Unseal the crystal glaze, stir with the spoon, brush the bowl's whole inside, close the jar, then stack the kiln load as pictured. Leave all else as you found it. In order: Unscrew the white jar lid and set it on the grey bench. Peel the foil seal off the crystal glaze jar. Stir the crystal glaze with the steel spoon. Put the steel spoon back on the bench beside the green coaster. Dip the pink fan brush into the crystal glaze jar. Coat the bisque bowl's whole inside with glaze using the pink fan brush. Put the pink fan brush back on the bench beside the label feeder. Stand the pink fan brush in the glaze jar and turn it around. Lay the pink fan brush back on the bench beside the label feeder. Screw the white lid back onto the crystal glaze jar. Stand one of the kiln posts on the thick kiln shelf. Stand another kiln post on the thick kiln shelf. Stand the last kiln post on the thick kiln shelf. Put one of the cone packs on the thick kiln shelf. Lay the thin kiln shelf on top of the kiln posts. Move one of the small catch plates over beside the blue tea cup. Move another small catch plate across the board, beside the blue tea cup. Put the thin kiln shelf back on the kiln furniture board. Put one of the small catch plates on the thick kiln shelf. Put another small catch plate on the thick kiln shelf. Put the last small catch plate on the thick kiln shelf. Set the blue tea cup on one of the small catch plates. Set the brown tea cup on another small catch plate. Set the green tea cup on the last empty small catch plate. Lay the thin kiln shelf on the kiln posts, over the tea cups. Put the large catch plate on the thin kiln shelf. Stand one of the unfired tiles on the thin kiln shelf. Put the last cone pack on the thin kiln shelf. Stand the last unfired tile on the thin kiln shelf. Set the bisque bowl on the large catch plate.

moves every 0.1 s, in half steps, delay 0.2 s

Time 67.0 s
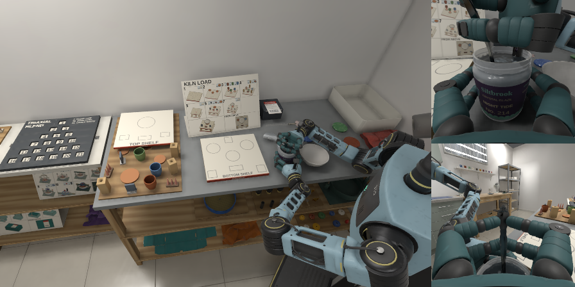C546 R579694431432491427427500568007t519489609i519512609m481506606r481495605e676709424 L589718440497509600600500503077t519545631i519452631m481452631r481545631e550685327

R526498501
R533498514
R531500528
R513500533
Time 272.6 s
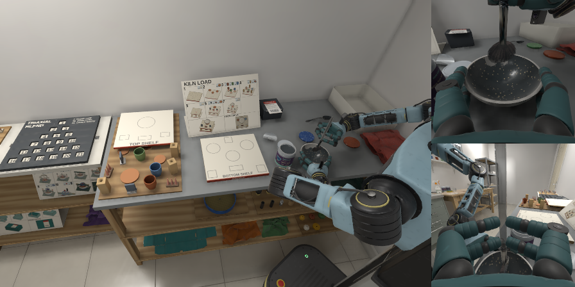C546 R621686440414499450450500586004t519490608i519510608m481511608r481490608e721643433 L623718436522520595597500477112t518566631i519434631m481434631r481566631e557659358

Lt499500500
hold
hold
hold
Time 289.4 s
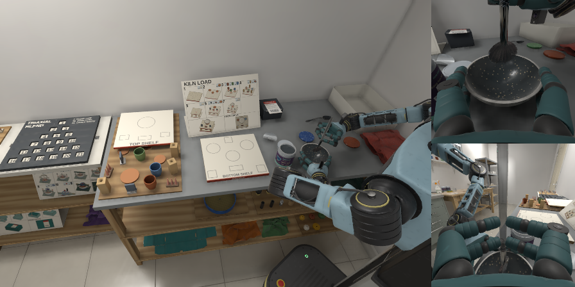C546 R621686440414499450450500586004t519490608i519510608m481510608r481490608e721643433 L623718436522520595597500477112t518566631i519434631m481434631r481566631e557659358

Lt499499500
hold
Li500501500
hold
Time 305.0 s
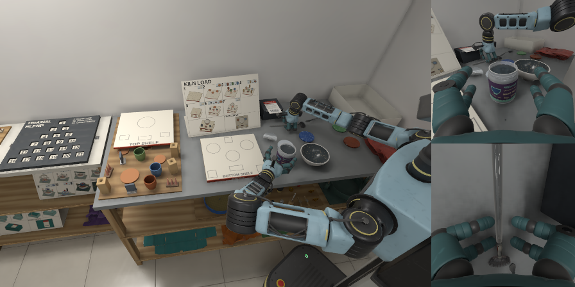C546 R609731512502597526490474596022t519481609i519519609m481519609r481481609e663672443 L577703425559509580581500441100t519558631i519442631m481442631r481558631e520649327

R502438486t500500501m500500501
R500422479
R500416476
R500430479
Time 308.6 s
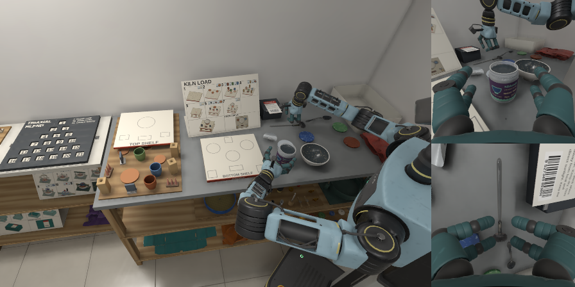C546 R608712507501596526489474596022t519481609i519519609m481519609r481481609e672670452 L576703425558509581581500441100t519558631i519442631m481442631r481558631e528650323

R543498506500508500500 L523500513500506500500 B500500515
R537498504 L520498510501506501500 B500500512
R530496503500504500500 L515498508 B500500509
R521498500500504500500 L510498504500502500500 B500500506
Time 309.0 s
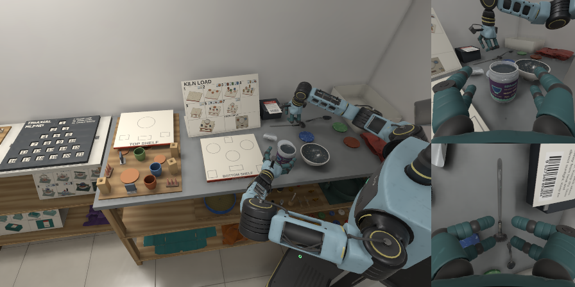C546 R608712507501596526489474596022t519481609i519519609m481519609r481481609e672669453 L577703425558509581581500441100t519558631i519442631m481442631r481558631e530650322

L507498501 B500500504
hold
R501498499
L500500497
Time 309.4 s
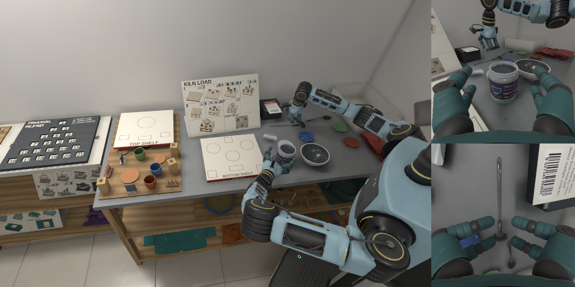C546 R608712507501596526490474596022t519481609i519519609m481519609r481481609e673669453 L577703425558509581581500442100t519558631i519442631m481442631r481558631e531650322

hold
R501498496
hold
hold
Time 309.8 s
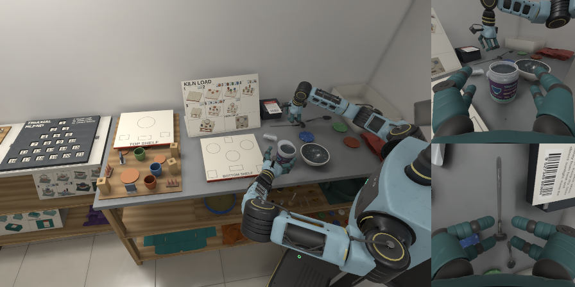C546 R608712507501597526490474596022t519481609i519519609m481519609r481481609e673669453 L577703425558509581581500442100t519558631i519442631m481442631r481558631e531650322

hold
hold
hold
hold
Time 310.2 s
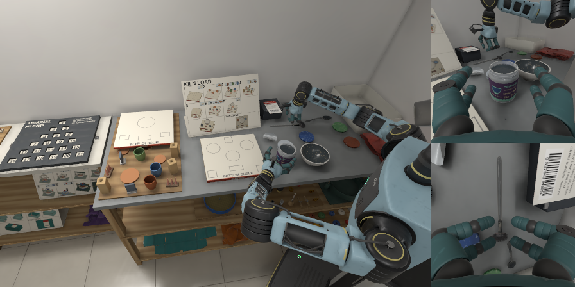C546 R609712507501597526490474596022t519481609i519519609m481519609r481481609e673669453 L577703425558509581581500442100t519558631i519442631m481442631r481558631e531650322

hold
R503508505486500501500 L513522512
R506520511472502502500 L524548527
R508528518460502502500 L533564538
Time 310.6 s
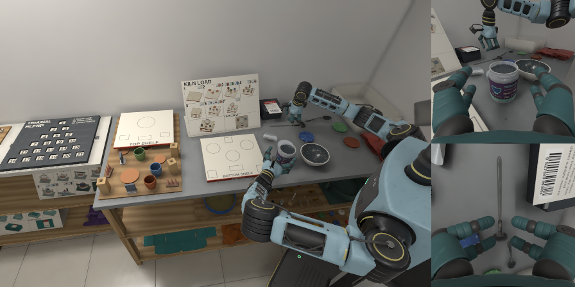C546 R609712507501597526490475596022t519481609i519519609m481519609r481481609e672669453 L577703425558509581581500442100t519558631i519442631m481442631r481558631e531651323

R507528517460502502500 L535562542500500500500
R506516508475500501500 L535548542
R503504500489500501500 L533534538501500501500
L532518536
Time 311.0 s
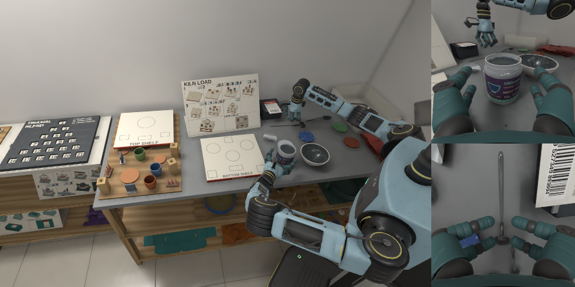C546 R610718510500600501491499600022t519481609i519519609m481519609r481481609e663668454 L583715433559509580581499441100t519558631i519442631m481442631r481558631e538660332

L527508532
L518504522
hold
hold
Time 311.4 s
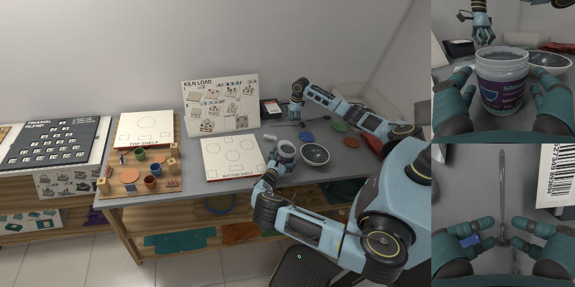C546 R610718510500600500491500600022t519481609i519519609m481519609r481481609e662668454 L588718440559509580580500441100t519558631i519442631m481442631r481558631e544664338

L500498497
hold
R501498496
hold
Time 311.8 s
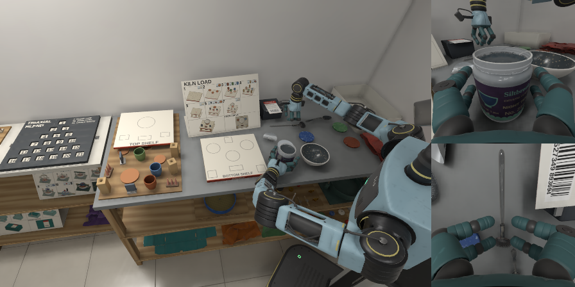C546 R610718510500600500491500600022t519481609i519519609m481519609r481481609e662668454 L588718440559509580581500441100t519558631i519442631m481442631r481558631e544664338

hold
hold
hold
hold
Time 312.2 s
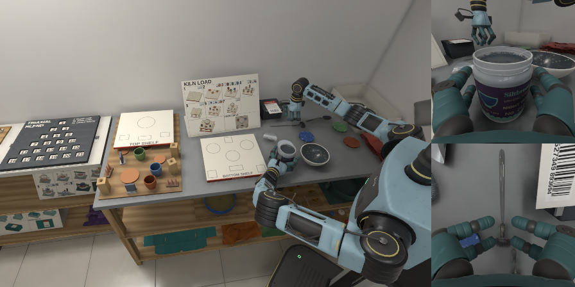C546 R610718510500600500491500600022t519481609i519519609m481519609r481481609e662668454 L588718440559509580581500441100t519558631i519442631m481442631r481558631e544664338

hold
hold
R501520496 Lt500494500i500505500m500504500r500496500
R501542496
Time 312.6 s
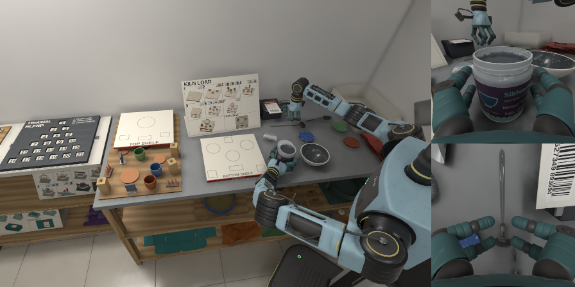C546 R610718510500600500491500600022t519481609i519519609m481519609r481481609e662668454 L588718440559509580581500441100t519558631i519442631m481442631r481558631e544664338

R501554496 Lt500494500i500505500m500504500r500496500
R501548499 Lt500494500i500505500m500504500r500496500
R503538497 Lt500494500i500505500m500504500r500496500
R501532496 Lt500494500i500505500m500504500r500496500
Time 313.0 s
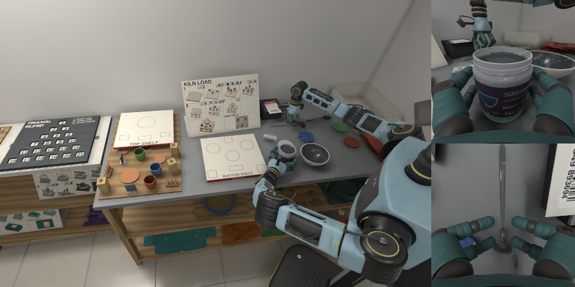C546 R610726510500600500491500600022t519481609i519519609m481519609r481481609e661670453 L588718440559509580581500441088t519551631i519447631m481447631r481554631e544664338

R501528496 Lt500494500i500505500m500504500r500496500
R500526497 Lt500499500i500501500m500504500r500496500
R500516497 Lm500504500r500496500
R500506497 Lm500499500r500496500
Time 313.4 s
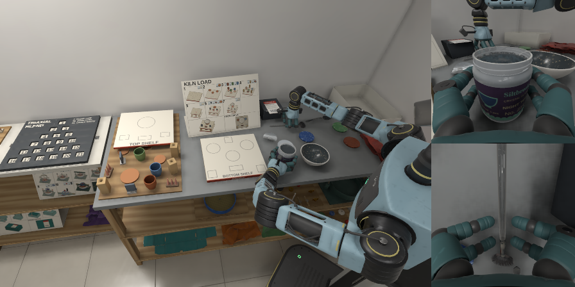C546 R610732510500600500491500600022t519481609i519519609m481519609r481481609e660672452 L588718440559509580581500441080t519547631i519451631m481450631r481550631e544664338

Lr500496500
Lt500494501i500507501m500507501r500494501
Rt500499500m500501500 Lt500484500i500523500m500523500r500479500
Rt500504500i500496500m500496500r500504500 Lt500475497i500538495m500538495r500465495
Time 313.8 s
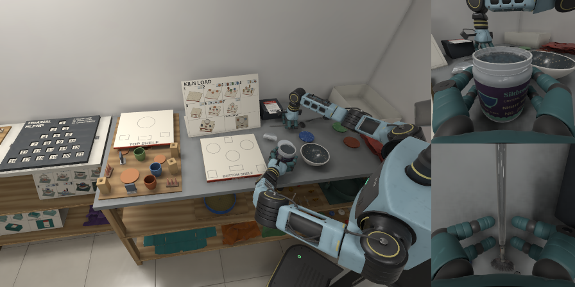C546 R610733510500600500491500600021t519481609i519519609m481519609r481481609e660672452 L588718440559509580581500441081t519547631i519450631m481450631r481547631e544664338

Rt500505500m500495500 Lt500472496i500542493m500542493r500460492
Ri500496500r500504500
Rt500504501i500496501m500496501r500504501 Lt500472496i500542492m500542492r500460492
Rt500504501i500496501m500496501r500504501
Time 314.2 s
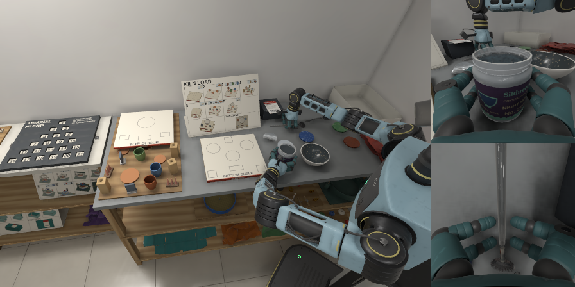C546 R610733510500600500491500600015t519485609i519516608m481515608r481484608e660672452 L588718440559509580581500441077t519545631i519452631m481452632r481545632e544664338

Rt500504501i500496501m500496501r500504501
Rt500505500i500495500m500495500r500505500
Rt500499500i500501500m500495500r500505500
Rt500502498i500497498m500497498r500503498
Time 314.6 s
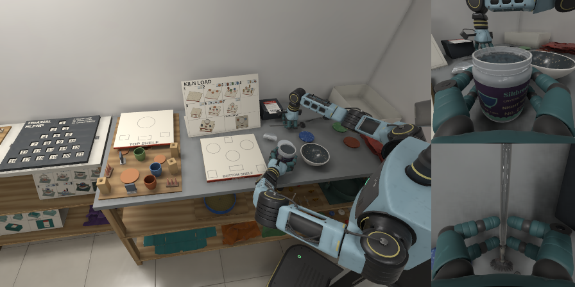C546 R610733510500600500491500600007t519490609i519512609m481511609r481488609e660672452 L588718440559509580581500441077t519545631i519452631m481452632r481545632e544664338

Rt500505495i500491493m500492493r500508493
Rt500510492i500485488m500487488r500514488
Rm500487489
Rt500508495i500488491m500488491r500512491
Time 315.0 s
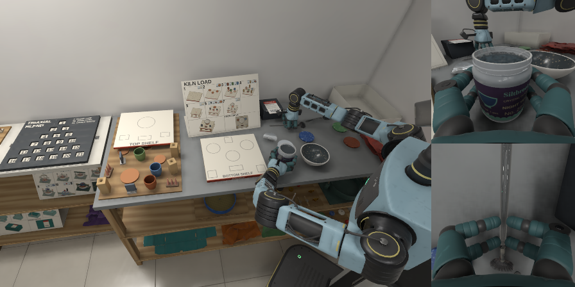C546 R610733510500600500491500600004t519491608i519511608m481509608r481490608e660672452 L588718440559509580581500441077t519545631i519452631m481452632r481545632e544664338

R501494496
R501486496
R500480497t500507495
R500476497
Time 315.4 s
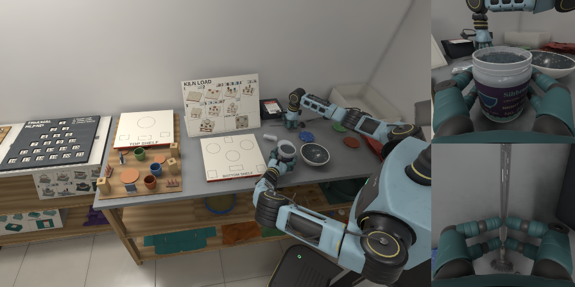C546 R610733510500600500491500600002t519492607i519510607m481509607r481490607e660672452 L588718440559509580581500441077t519545631i519452631m481452631r481545632e544664338

R500472497
R501468496
R501460496
R501456499
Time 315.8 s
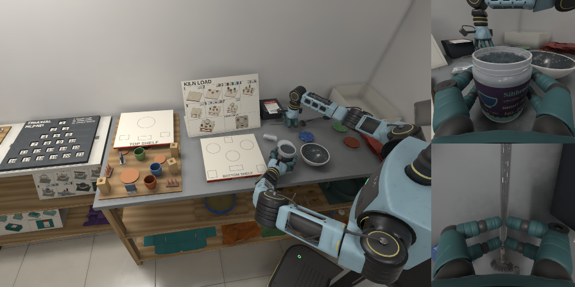C546 R610728510500600500491500600002t519492607i519510607m481509608r481490607e661671452 L588718440559509580581500441077t519545631i519452631m481452631r481545632e544664338

R500466497
R500482497
hold
hold
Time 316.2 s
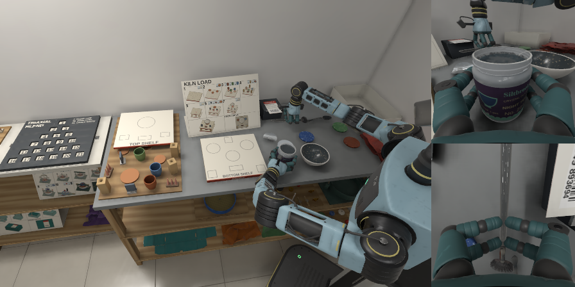C546 R610722510500600500491500600002t519492607i519510607m481509608r481490607e662670453 L588718440559509580581500441077t519545631i519452631m481452631r481545632e544664338

hold
hold
hold
hold
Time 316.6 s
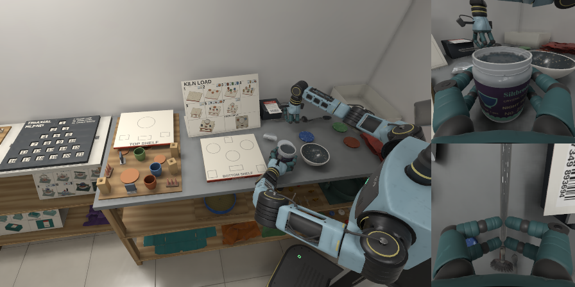C546 R610722510500600500491500600002t519492607i519510607m481509608r481490607e662669453 L588718440559509580581500441077t519545631i519452631m481452631r481545632e544664338

R500496494
hold
hold
R500498497
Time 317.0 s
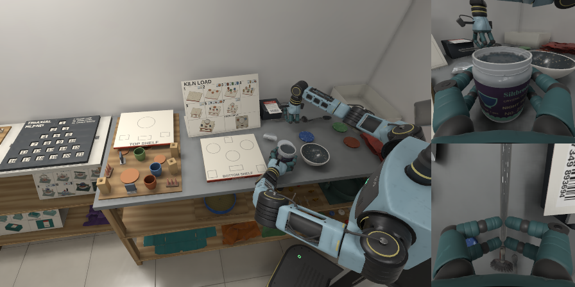C546 R610722510500600500491500600002t519492607i519510607m481509608r481490607e662670453 L588718440559509580581500441077t519545631i519452631m481452631r481545632e544664338

hold
R500496497
R501476496
R500452492
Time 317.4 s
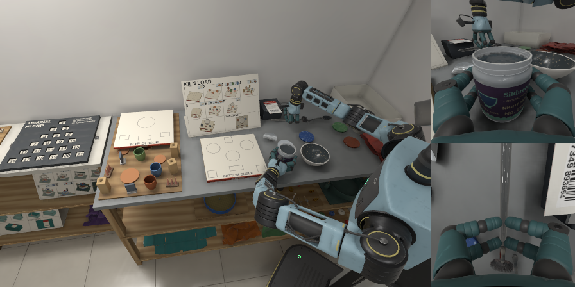C546 R610722510500600500491500600002t519492607i519510607m481509608r481490607e662669453 L588718440559509580581500441077t519545631i519452631m481452631r481545632e544664338

R494430476
R488422457
R481424437
R477432423e517494502
